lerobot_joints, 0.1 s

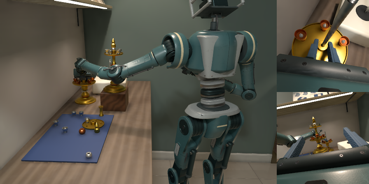R joints 2 24 -53 133 -18 -3 -146, 305 75 305, 46 81 38, 87 -50 1, 110. L joints 37 55 -7 49 -101 60 -47, 581 617 159, 73 -13 -67, -17 -99 0, 26. Torso joints 496. Base. Camera -1004 775 577, 90 -32 -31, -33 -94 0
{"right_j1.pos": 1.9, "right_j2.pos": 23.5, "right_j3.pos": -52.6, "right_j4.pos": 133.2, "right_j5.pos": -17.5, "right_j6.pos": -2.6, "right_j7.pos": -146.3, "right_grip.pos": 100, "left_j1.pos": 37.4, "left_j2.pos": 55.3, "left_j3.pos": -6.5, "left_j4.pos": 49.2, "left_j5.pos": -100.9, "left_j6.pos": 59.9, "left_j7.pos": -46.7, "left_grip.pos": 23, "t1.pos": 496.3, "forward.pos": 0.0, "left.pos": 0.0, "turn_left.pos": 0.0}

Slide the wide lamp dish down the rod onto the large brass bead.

{"right_j1.pos": 1.8, "right_j2.pos": 23.6, "right_j3.pos": -52.6, "right_j4.pos": 133.3, "right_j5.pos": -17.6, "right_j6.pos": -2.5, "right_j7.pos": -146.3, "right_grip.pos": 100, "left_j1.pos": 36.6, "left_j2.pos": 54.9, "left_j3.pos": -6.3, "left_j4.pos": 48.5, "left_j5.pos": -100.4, "left_j6.pos": 59.0, "left_j7.pos": -47.8, "left_grip.pos": 15, "t1.pos": 496.5, "forward.pos": -0.1, "left.pos": 0.0, "turn_left.pos": 0.0}
